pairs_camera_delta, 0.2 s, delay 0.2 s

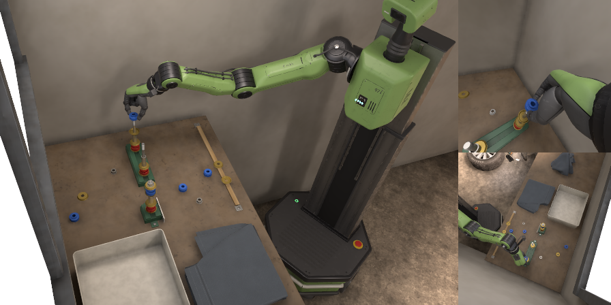R -325 -131 1585, -22 78 58, -86 -44 27, 14, tips 14 26 124, 15 67 125, 7 45 63, -11 43 55. Base. Camera 2109, 11 -68 -73

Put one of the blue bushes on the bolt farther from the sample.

position x=-2 y=+8 z=+9 grip=-14 thumb thumb_x=+2 thumb_y=+10 thumb_z=-2 index index_x=+1 index_y=-10 index_z=-2 middle middle_x=+0 middle_y=+0 middle_z=+0 ring ring_x=+0 ring_y=+0 ring_z=+0 | base forward=+0 left=+0 turn_left=+0.0
